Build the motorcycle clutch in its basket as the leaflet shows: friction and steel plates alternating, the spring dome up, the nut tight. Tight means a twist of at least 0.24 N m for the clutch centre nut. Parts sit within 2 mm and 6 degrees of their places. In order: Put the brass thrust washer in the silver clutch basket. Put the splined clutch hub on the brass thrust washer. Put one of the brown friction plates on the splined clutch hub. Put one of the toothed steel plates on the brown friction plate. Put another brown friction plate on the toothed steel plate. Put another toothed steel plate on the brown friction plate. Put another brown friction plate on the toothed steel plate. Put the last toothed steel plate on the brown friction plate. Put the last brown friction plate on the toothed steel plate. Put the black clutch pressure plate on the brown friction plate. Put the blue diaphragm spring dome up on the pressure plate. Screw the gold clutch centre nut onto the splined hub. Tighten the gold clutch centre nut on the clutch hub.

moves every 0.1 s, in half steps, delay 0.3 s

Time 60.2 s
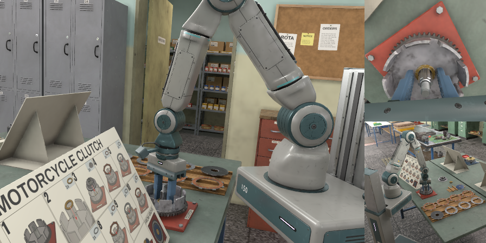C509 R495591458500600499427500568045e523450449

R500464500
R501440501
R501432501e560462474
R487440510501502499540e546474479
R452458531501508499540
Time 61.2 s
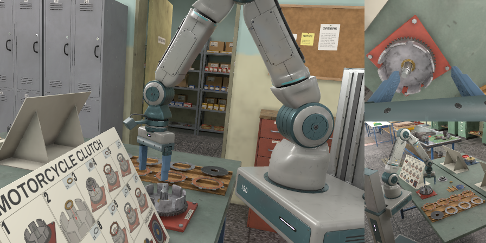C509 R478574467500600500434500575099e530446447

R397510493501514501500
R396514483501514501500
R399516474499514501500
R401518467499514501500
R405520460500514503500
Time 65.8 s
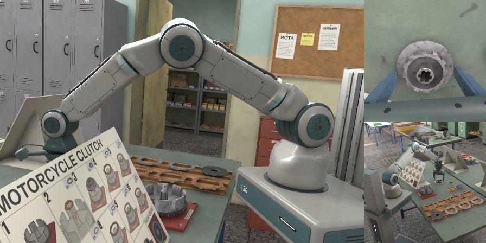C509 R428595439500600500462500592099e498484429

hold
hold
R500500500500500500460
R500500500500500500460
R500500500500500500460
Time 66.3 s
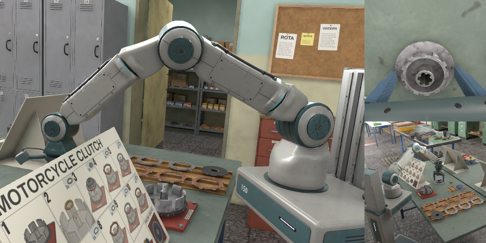C509 R428596439500600500462500592096e498485429

R500500500500500500490
R500500500500500500490
R500500500500500500490
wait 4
R500470500
R503442506
R513438537500506500500
R526450572500510500500
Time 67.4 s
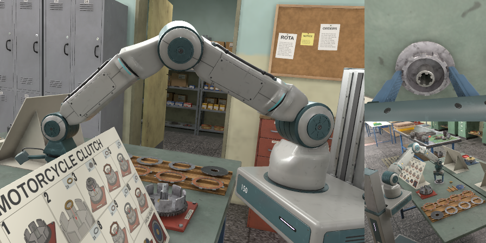C509 R428592439500600500462500593080e498484429

R540454583500512500500e525450532
R556456579500514500500e532446528
R569460567500514500500e539442524
R577464559500514500500
R586468548500514500500
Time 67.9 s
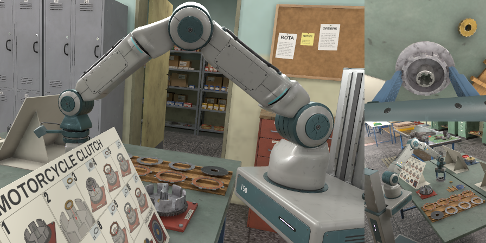C509 R437580455500600500471500596080e505470436

R592470537500514497500
R597474527500514497500
R599480517500514500500
R600486504500514500500
R602492492501514499500
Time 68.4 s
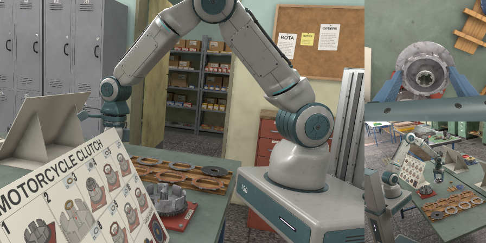C509 R464572467500600500485500599080e519454441

R598500476501514499500
R592504463499514499500
R573508461499512499500
R551510463500508500500
R525506477500504500500
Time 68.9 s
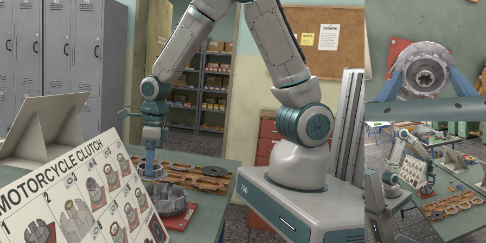C509 R490572462499600500498500600080e536443440

R509502492
hold
hold
hold
R500502500
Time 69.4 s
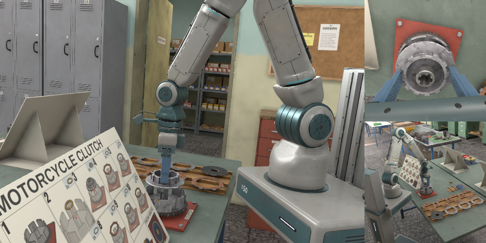C509 R495573458500600500501500600080e539441439

R501508501
R501510501
R500510500
R500510500
R500510500
R500510500
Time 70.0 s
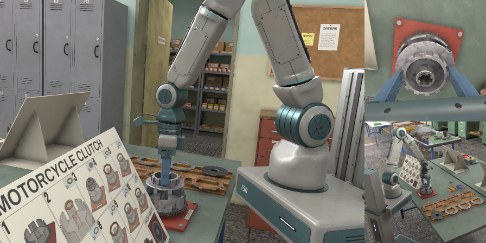C509 R495575458500600500501500600080e537442439

R500510500
R500510500
R500510500
R501510499
R501510499
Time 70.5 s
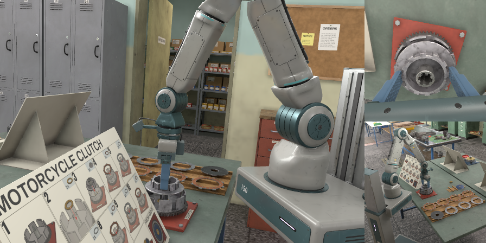C509 R495578458500600500501500600080e534444440

R501510501
R501510501
R500510500
R500508500e489508491
R500510500e487508493
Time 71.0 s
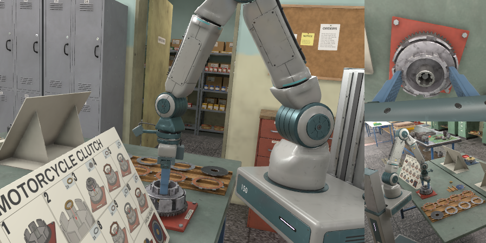C509 R495582458499600500501500600080e531445440

R501510501e489508500
R501510501e491506503
R501508501e493508504
R501510501e491508503
R501510501e489508502
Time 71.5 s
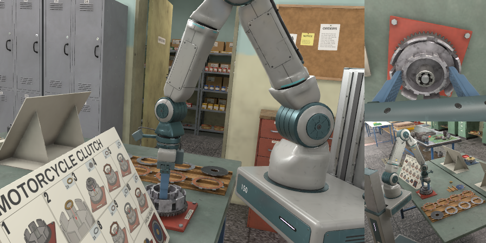C509 R495585458499600500501500600080e528447440

R501510501e490508504
R501506501e494506503
Re499504499
R500498500
hold
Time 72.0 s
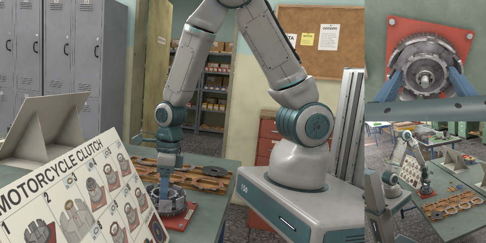C509 R495587458499600500501500600080e526449441

hold
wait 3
R501500501500500500510
R501500501500500500509
hold
hold
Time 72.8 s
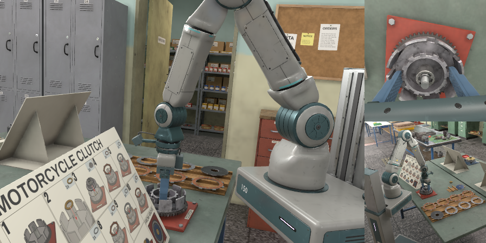C509 R495587458499600500501500600080e526449441

R500484500
R500444500
R500424511500494500460
R497440538501480499460
R491470563501468499470
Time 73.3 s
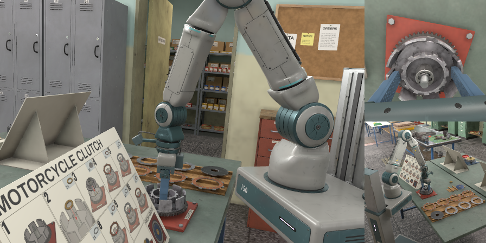C509 R495582458500600500501500600089e531446439

R489488573500464500500
R492496573500462500500
R492502573501462499500
R491508575501462499500
R491510575500462500500
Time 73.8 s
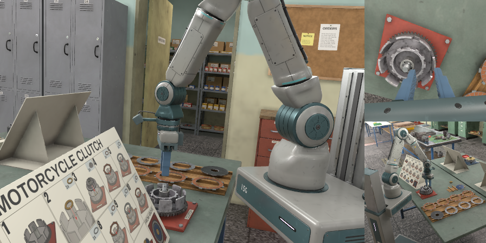C509 R493573474500600500473500596029e535442448

R492512573500462500500
R492516573500464500500
R491518572501464501500
R492520571501462501500
R492522571500462500500
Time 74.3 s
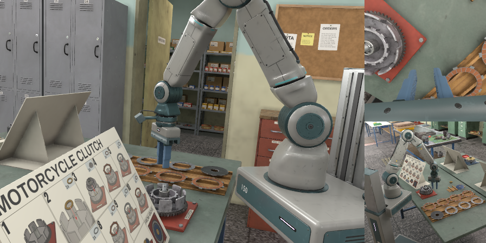C509 R491576492500600500443501582029e530447462

R491524569500462500500e483528552
R492528568500464500500
R492532565501464501500
R494534561501464501500
R494530549500470500500
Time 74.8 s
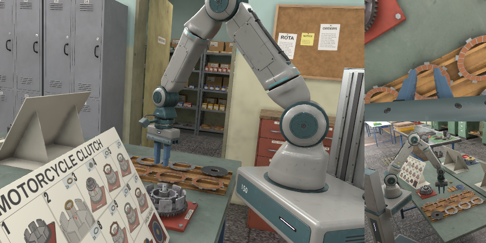C509 R489583513500600499416501554029e526454477

R496522534500480500500
R498510516
R500502503501498501500
hold
hold
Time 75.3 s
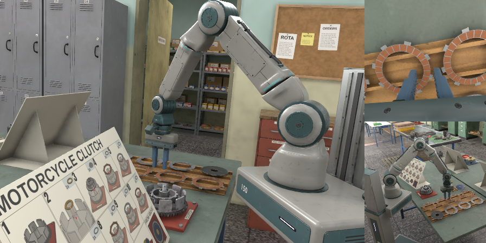C509 R487590524500600499406500534029e524461488

R499516499
R499530499
R499528499
R499518499
R500508500
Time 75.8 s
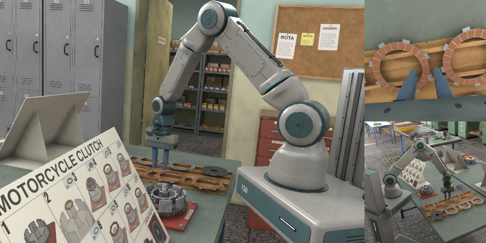C509 R487592524500600500406500534029e522463489

R500504500
hold
R501502499500498500471
hold
R500500500
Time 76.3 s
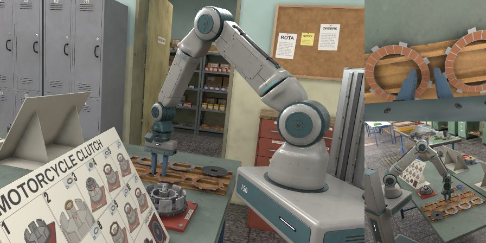C509 R487595524500600500406500534029e521464489

hold
hold
hold
R500474500
R500448494500502500500
R501436466500508500500
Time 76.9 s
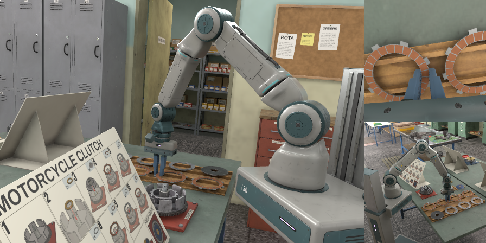C509 R487595524500600500406500533013e521464490

R499440435500514500500
R498450414499516499500
R499458408499516499500
R499468405500516500500e512466425
R499474402500516500500
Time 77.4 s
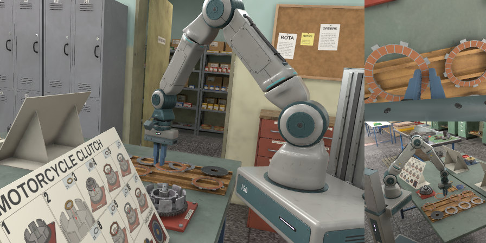C509 R487580509500600500410500543013e527453477

R497480398499516499500
R499486400499516499500
R497494401500516500500
R499502402500516500500
R498510416499514499500
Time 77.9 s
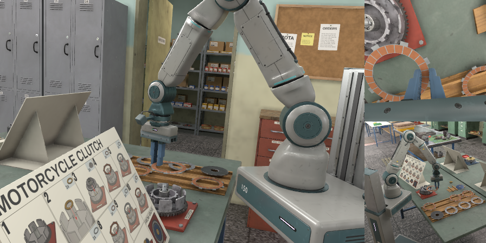C509 R487574482500600500417500556013e531445459

R499516438499510499500
R500512467500506500500
hold
hold
hold
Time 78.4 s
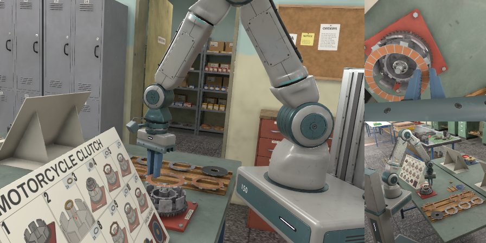C509 R486577466500600501423500564013e531445448

R499518501
R499534501
R499532501
R500520500499500501510
R500508500499500501507
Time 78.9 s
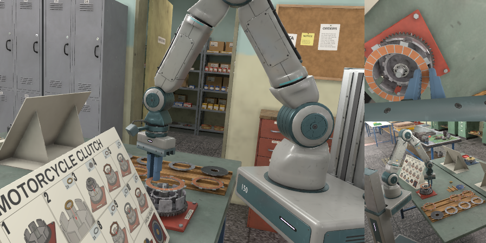C509 R486581466500600500423500564013e528447449

hold
R500500500
hold
hold
hold
hold
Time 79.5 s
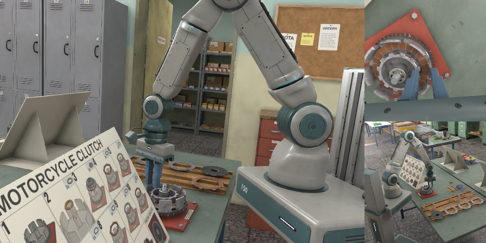C509 R486583466500600500423500564020e526448450

hold
R500474500
R501450507500500500508
R506452541500498500500
R509470580501496499500
R511488599
R514498602500496500500
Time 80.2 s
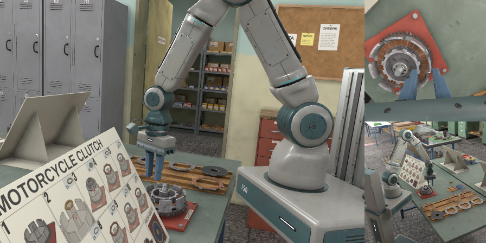C509 R487575472500600500422500563028e532444451

R515504601500496500500e491512549
R513510601500496500500
R511514599500496500500
R514514599500496500500
R514516599500496500500
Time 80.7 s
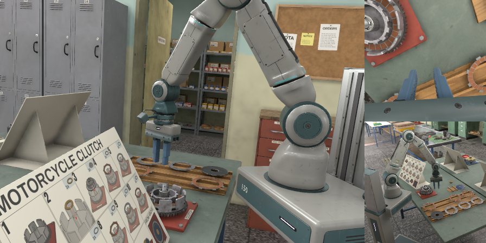C509 R490575499500600500420500560028e531446465

R514520599501494499500
R513522598
R513522598501496501500
R513524598501496501500
R514526597500496500500e494540558
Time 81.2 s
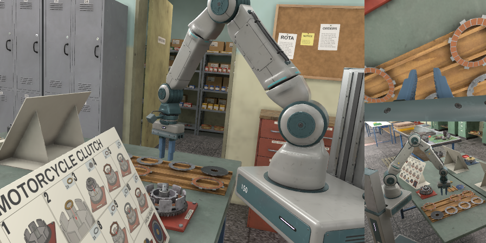C509 R493580524501600500418501557028e529453482

R513528595500496500500
R511528594501496501500
R512526580501496501500
R510522560
R502512531
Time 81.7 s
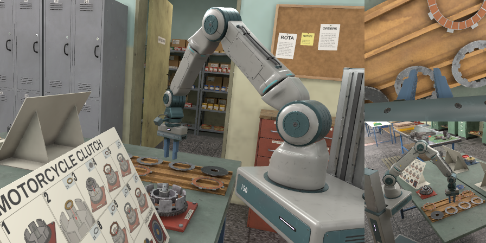C509 R497587551500600499415500553028e528465499

R500504508
hold
hold
R501512501
R501526501
